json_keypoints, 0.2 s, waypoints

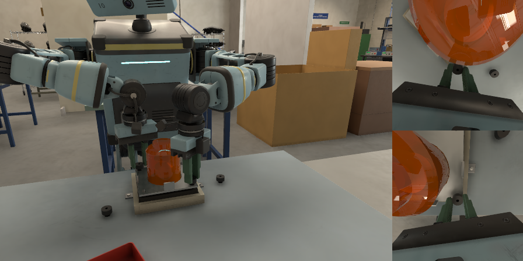R 393 -65 72, 0 0 -100, 21 -98 0, 25. L 522 63 72, 0 0 -100, -63 78 0, 23. Base. Camera 1122 -93 404, -91 26 -31, 28 96 -1
{"right": {"points": [393.7, -65.2, 192.3, 388.4, -42.9, 72.3, 397.9, -87.1, 72.2]}, "left": {"points": [521.9, 63.6, 191.6, 508.5, 80.0, 71.5, 535.6, 46.4, 71.7]}, "base": [0.0, 0.0, 0.000]}

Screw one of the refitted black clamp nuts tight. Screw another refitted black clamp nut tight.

{"right": {"points": [393.6, -65.3, 192.3, 396.2, -55.3, 72.3, 390.2, -74.3, 72.3]}, "left": {"points": [520.9, 63.6, 191.6, 519.2, 73.4, 71.6, 522.5, 53.2, 71.6]}, "base": [-0.1, 0.0, 0.000]}
